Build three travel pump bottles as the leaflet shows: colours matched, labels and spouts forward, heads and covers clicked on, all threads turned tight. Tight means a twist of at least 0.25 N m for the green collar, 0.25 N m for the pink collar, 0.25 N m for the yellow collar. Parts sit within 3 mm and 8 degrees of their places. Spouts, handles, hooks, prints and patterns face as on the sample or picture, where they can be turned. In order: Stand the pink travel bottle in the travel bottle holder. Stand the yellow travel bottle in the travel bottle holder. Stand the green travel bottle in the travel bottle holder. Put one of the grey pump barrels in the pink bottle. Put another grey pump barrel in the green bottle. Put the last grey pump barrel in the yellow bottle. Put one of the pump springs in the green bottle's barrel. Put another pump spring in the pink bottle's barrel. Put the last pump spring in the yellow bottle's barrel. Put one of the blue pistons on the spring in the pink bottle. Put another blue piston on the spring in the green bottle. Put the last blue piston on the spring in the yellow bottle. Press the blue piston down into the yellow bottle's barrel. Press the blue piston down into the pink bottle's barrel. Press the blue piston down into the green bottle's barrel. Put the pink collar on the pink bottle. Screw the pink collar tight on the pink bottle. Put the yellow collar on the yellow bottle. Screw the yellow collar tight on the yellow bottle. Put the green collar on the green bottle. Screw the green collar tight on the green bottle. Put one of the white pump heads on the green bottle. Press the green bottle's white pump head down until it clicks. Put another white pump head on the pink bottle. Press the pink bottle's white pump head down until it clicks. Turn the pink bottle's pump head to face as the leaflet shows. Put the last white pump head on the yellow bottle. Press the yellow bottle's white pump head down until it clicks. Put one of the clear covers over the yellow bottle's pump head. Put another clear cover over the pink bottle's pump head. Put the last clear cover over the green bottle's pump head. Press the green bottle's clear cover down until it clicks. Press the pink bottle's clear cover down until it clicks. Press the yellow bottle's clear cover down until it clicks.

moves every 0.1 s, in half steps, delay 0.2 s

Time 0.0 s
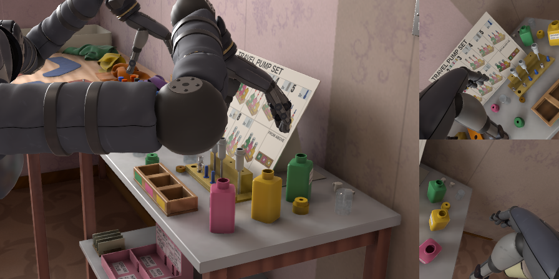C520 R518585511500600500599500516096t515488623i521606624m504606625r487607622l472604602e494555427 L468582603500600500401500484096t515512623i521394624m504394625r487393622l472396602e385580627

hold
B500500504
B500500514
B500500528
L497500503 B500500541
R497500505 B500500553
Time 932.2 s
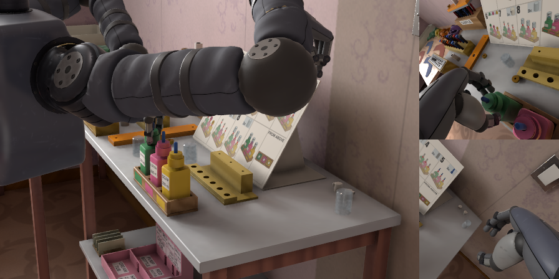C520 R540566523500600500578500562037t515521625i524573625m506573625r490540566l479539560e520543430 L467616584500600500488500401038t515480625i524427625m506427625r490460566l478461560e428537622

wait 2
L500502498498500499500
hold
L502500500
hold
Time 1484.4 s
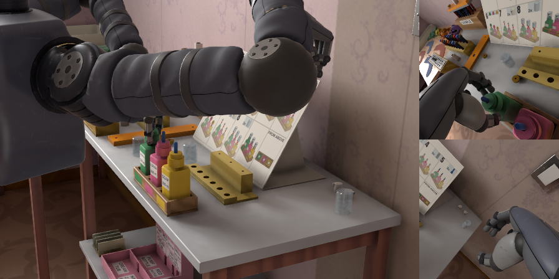C520 R540566523500600500578500562037t515521625i524573625m506573625r490540566l479539560e520543430 L467616584500600500488500401038t515480625i524427625m506427625r490460566l478461560e428538622

hold
L500502500
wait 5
L502498500
L502498500498500499500
hold
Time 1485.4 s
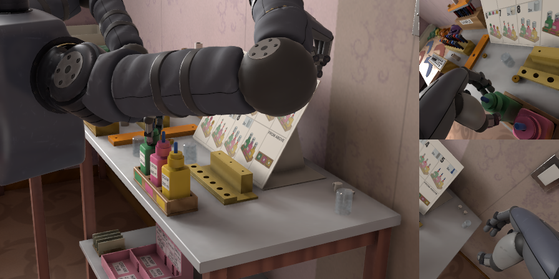C520 R540566523500600500578500562037t515521625i524573625m506573625r490540566l479539560e520543430 L467616584500600500488500401038t515480625i524427625m506427625r490460566l478461560e428538622

hold
hold
hold
L498500500502498500500
L498502500
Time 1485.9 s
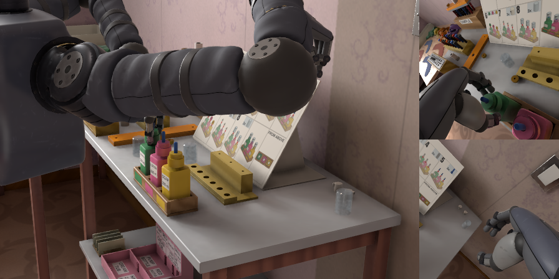C520 R540566523500600500578500562037t515521625i524573625m506573625r490540566l479539560e520543430 L467616584500600499488499401038t515480625i524427625m506427625r490460566l478461560e427538623

hold
hold
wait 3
L500498500500502502500
hold
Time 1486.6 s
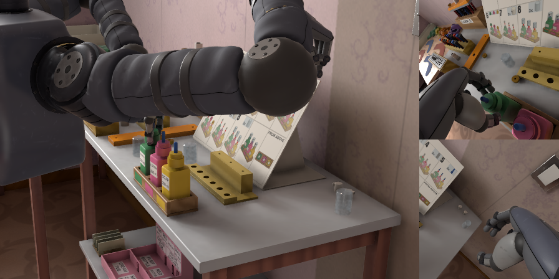C520 R540566523500600500578500562037t515521625i524573625m506573625r490540566l479539560e520543430 L467616584501600500489500401038t515480625i524427625m506427625r490460566l478461560e428538622

hold
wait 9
L498500499498500499500
hold
L500500500
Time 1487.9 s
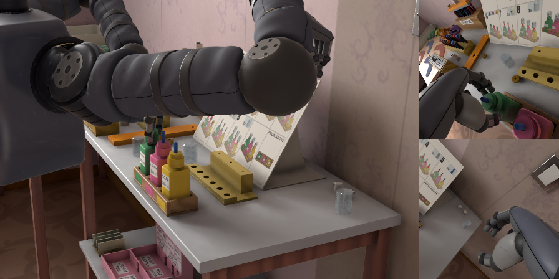C520 R540566523500600500578500562037t515521625i524573625m506573625r490540566l479539560e520543430 L467616584500600500488500401038t515480625i524427625m506427625r490460566l478461560e428538622

hold
hold
hold
hold
L500500500502500501500
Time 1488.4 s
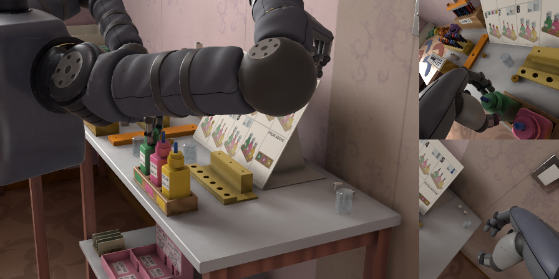C520 R540566523500600500578500562037t515521625i524573625m506573625r490540566l479539560e520543430 L467616584500600499488499401038t515480625i524427625m506427625r490460566l478461560e427538623

Le505492495
hold
hold
hold
hold
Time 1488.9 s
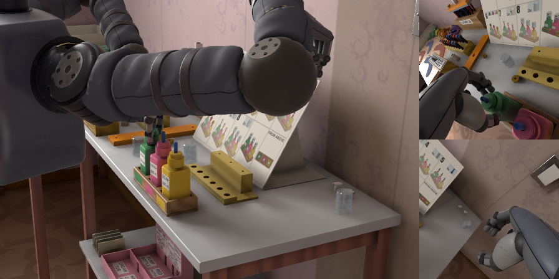C520 R541566523500600500578500562037t515521625i524573625m506573625r490540566l479539560e520543430 L467616584500600500488500401038t515480625i524427625m506427625r490460566l478461560e428537622

hold
hold
L499498502
hold
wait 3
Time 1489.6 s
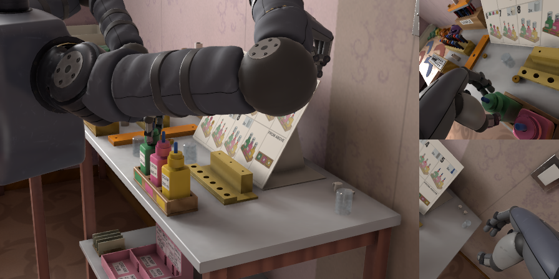C520 R540566523500600500578500562037t515521625i524573625m506573625r490540566l479539560e520543430 L467616584500600500488500401038t515480625i524427625m506427625r490460566l478461560e428537622

hold
L501502498
L501502498500500498500
hold
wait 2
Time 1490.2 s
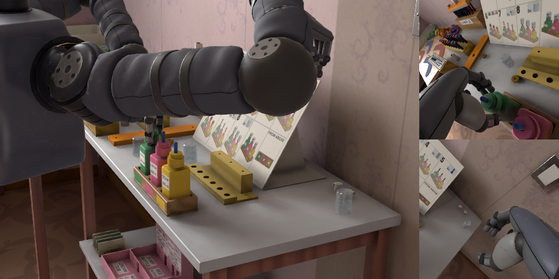C520 R540566523500600500578500562037t515521625i524573625m506573625r490540566l479539560e520543430 L467616584500600500488500401038t515480625i524427625m506427625r490460566l478461560e428537622

hold
L498500500
L498498500499500502500
hold
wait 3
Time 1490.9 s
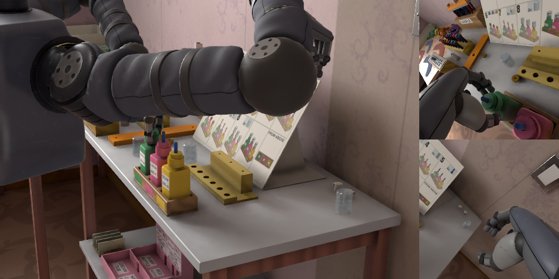C520 R540566523500600500578500562037t515521625i524573625m506573625r490540566l479539560e520543430 L467616584499600499488499401038t515480625i524427625m506427625r490460566l478461560e427537622

hold
L500502500
L500502502501500498500
hold
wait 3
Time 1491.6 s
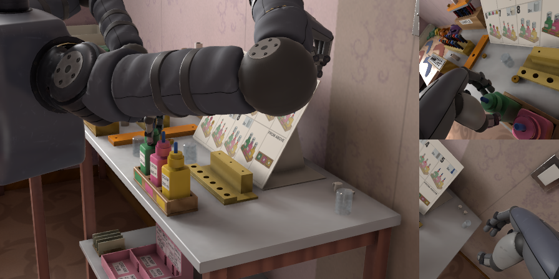C520 R540566523500600500578500562037t515521625i524573625m506573625r490540566l479539560e520543430 L467616584500600500488500401038t515480625i524427625m506427625r490460566l478461560e428538622

hold
hold
L500498498500498502500
hold
L500500498500500500500
L498500500
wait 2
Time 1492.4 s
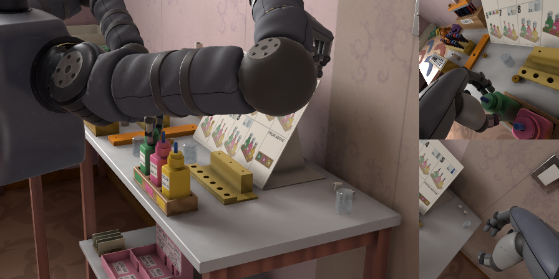C520 R541566523500600500578500562037t515521625i524573625m506573625r490540566l479539560e520543430 L467616584500600500489500401038t515480625i524427625m506427625r490460566l478461560e428537622

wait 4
L500500500
L502500500500502500500
hold
L500500500
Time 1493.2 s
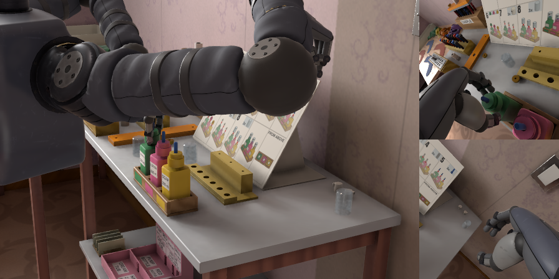C520 R540566523500600500578500562037t515521625i524573625m506573625r490540566l479539560e520543430 L467616584500600500489500401038t515480625i524427625m506427625r490460566l478461560e428537622

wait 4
L498500500
hold
L499500502500498500500
hold
L500500500
hold
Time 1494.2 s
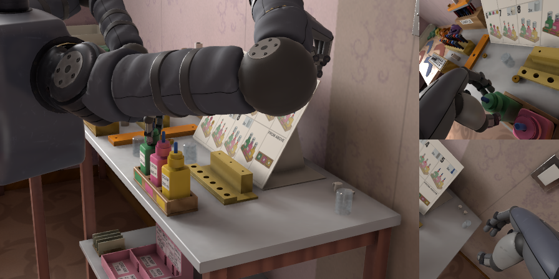C520 R540566523500600500578500562037t515521625i524573625m506573625r490540566l479539560e520543430 L467616584500600500489500401038t515480625i524427625m506427625r490460566l478461560e428537622

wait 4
L500500498500502498500
hold
L500500500
hold
hold
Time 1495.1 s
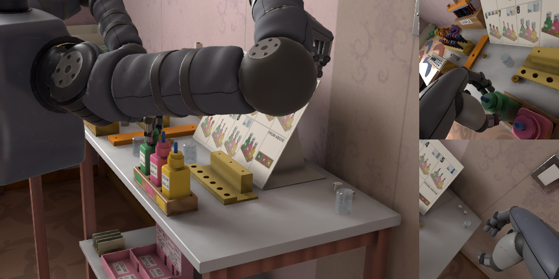C520 R540566523500600500578500562037t515521625i524573625m506573625r490540566l479539560e520543430 L467616584501600500488500401038t515480625i524427625m506427625r490460566l478461560e428538622

hold
hold
L500500500500500502500
hold
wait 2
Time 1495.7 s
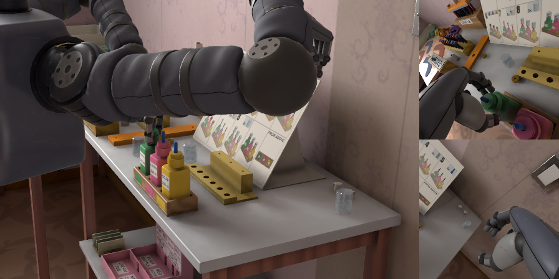C520 R540566523500600500578500562037t515521625i524573625m506573625r490540566l479539560e520543430 L467616584500600500488500401038t515480625i524427625m506427625r490460566l478461560e428538622

hold
hold
L500498500500498500500
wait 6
L499502502500502500500
hold
hold
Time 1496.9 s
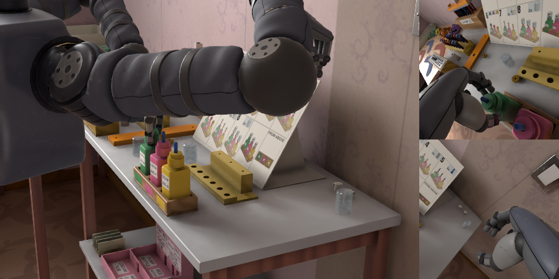C520 R540566523500600500578500562037t515521625i524573625m506573625r490540566l479539560e520543430 L467616584500600500489500401038t515480625i524427625m506427625r490460566l478461560e428537622

hold
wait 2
L500498498
hold
hold
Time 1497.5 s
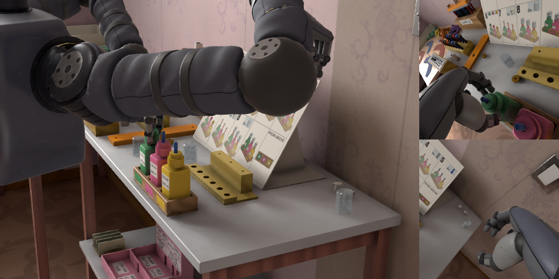C520 R540566523500600500578500562037t515521625i524573625m506573625r490540566l479539560e520543430 L467616584500600500488500401038t515480625i524427625m506427625r490460566l478461560e428538622

hold
hold
hold
L500500500500498500500
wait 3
L500500500
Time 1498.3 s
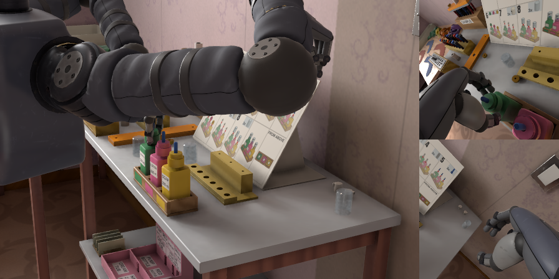C520 R540566523500600500578500562037t515521625i524573625m506573625r490540566l479539560e520543430 L467616584500600500489500401038t515480625i524427625m506427625r490460566l478461560e428538622

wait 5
L500500500500502498500
hold
hold
hold
hold
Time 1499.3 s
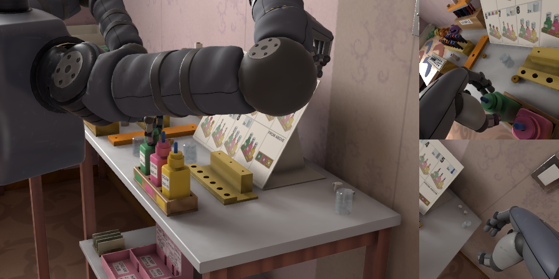C520 R540566523500600500578500562037t515521625i524573625m506573625r490540566l479539560e520543430 L467616584501600500488500401038t515480625i524427625m506427625r490460566l478461560e428538622

hold
L498500500
hold
hold
hold
hold
L500500500500498502500
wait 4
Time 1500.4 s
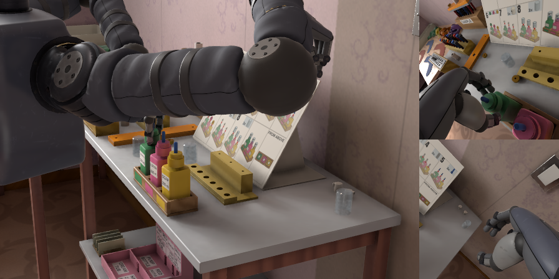C520 R540566523500600500578500562037t515521625i524573625m506573625r490540566l479539560e520543430 L467616584500600500489500401038t515480625i524427625m506427625r490460566l478461560e428538622

hold
L500500500
hold
hold
hold
L500500500500502500500
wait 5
L500498500500500498500
hold
hold
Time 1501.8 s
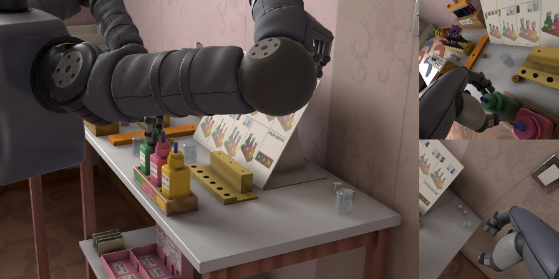C520 R540566523500600500578500562037t515521625i524573625m506573625r490540566l479539560e520543430 L467616584500600500488500401038t515480625i524427625m506427625r490460566l478461560e428538622

hold
hold
hold
L498500500
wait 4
L500500500500498502500
hold
L500502500
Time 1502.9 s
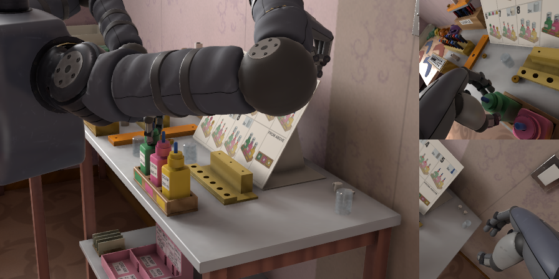C520 R540566523500600500578500562037t515521625i524573625m506573625r490540566l479539560e520543430 L467616584501600500488500401038t515480625i524427625m506427625r490460566l478461560e427538622

hold
hold
hold
hold
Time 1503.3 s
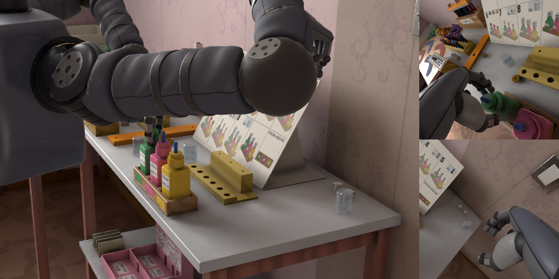C520 R540566523500600500578500562037t515521625i524573625m506573625r490540566l479539560e520543430 L467616584500600500489500401038t515480625i524427625m506427625r490460566l478461560e428538622

hold
L500498500
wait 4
L500500500500502500500
hold
hold
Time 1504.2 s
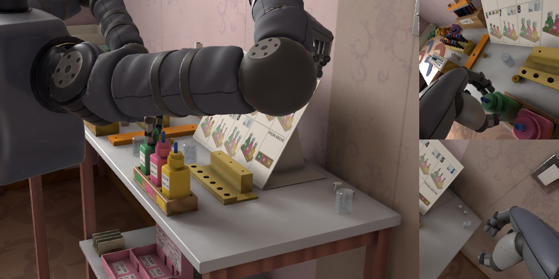C520 R540566523500600500578500562037t515521625i524573625m506573625r490540566l479539560e520543430 L467616584500600500489500401038t515480625i524427625m506427625r490460566l478461560e428538622

L500500498500500498500
hold
hold
hold
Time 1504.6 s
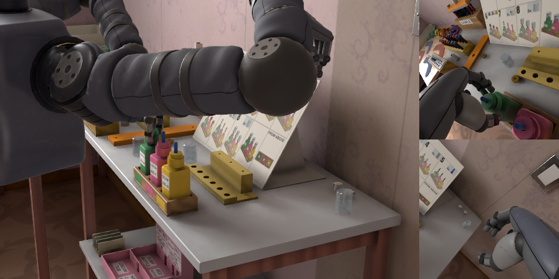C520 R540566523500600500578500562037t515521625i524573625m506573625r490540566l479539560e520543430 L467616584500600500488500401038t515480625i524427625m506427625r490460566l478461560e428538622

hold
hold
L499500502
L499500502500500502500
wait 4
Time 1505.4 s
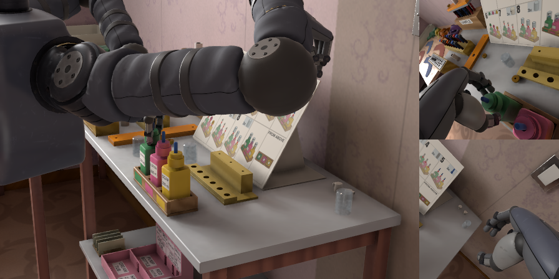C520 R540566523500600500578500562037t515521625i524573625m506573625r490540566l479539560e520543430 L467616584500600500488500401038t515480625i524427625m506427625r490460566l478461560e428538622

L500498500
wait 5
L500500500500498498500
L500502498
hold
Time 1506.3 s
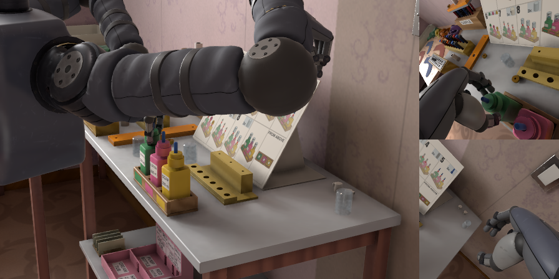C520 R540566523500600500578500562037t515521625i524573625m506573625r490540566l479539560e520543430 L467616584500600500488500401038t515480625i524427625m506427625r490460566l478461560e428538622

hold
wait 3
L500498502
L500498502500502502500
hold
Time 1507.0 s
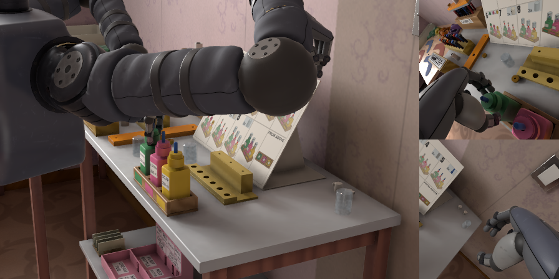C520 R540566523500600500578500562037t515521625i524573625m506573625r490540566l479539560e520543430 L467616584500600500489500401038t515480625i524427625m506427625r490460566l478461560e428538622

hold
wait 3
L498502499498498499500
hold
L500500500500500500500
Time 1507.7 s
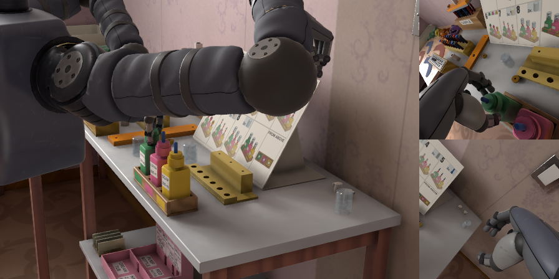C520 R540566523500600500578500562037t515521625i524573625m506573625r490540566l479539560e520543430 L467616584500600500488500401038t515480625i524427625m506427625r490460566l478461560e428538622

hold
hold
hold
hold
hold
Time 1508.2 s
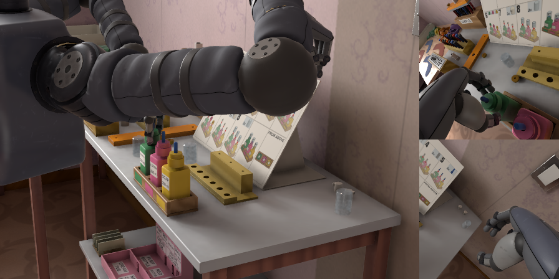C520 R540566523500600500578500562037t515521625i524573625m506573625r490540566l479539560e520543430 L467616584500600500489500401038t515480625i524427625m506427625r490460566l478461560e428538622

L500500500502500500500
hold
hold
hold
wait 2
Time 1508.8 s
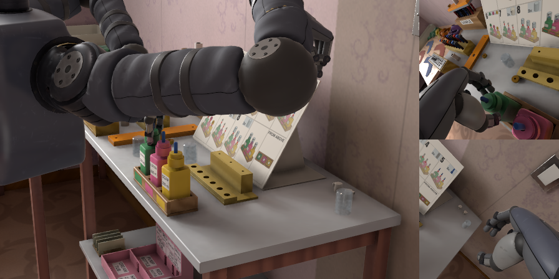C520 R540566523500600500578500562037t515521625i524573625m506573625r490540566l479539560e520543430 L467616584500600500489500401038t515480625i524427625m506427625r490460566l478461560e428538622

L499498502
hold
L500500500
hold
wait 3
